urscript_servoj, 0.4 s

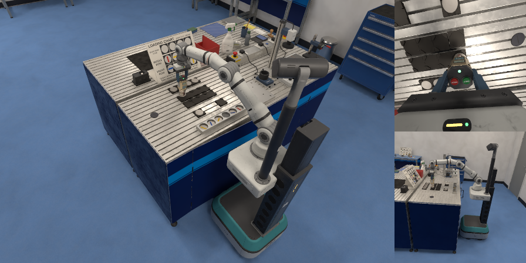R joints -11 49 47 0 84 14, 748 138 1074, 0 0 -100, 4 100 0, 54. Torso joints 500. Base. Camera -477 921 2071, 55 -42 -72, -58 -82 3
servoj([-0.1976, 0.8607, 0.8220, 0.0029, 1.4593, 0.2383])
rq_move(130)
set_torso([0.500])
set_base([0.000, 0.000, 0.0000])

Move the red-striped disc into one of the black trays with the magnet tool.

servoj([-0.1964, 0.8624, 0.8596, 0.0050, 1.4153, 0.2445])
rq_move(153)
set_base([0.000, 0.000, 0.0001])
